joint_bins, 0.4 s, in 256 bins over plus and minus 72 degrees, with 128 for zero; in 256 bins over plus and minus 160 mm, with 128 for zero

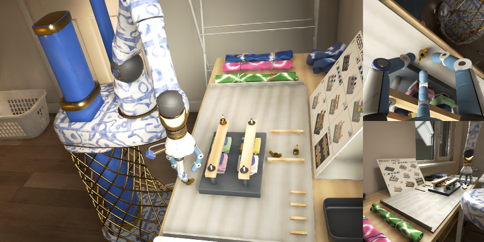R joints 30 26 -23 127 18 31 -162, 294 -274 58, -1 0 -100, -11 99 0, 34, tips 0 -25 147, 21 12 147, -22 13 146. Torso joints 520. Base. Camera 604 -1027 830, -29 76 -58, 96 23 -18

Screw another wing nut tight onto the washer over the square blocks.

135 131 136 128 125 124 131 61 128 128 128 128 128 128 128 128 128 127 128 128 128
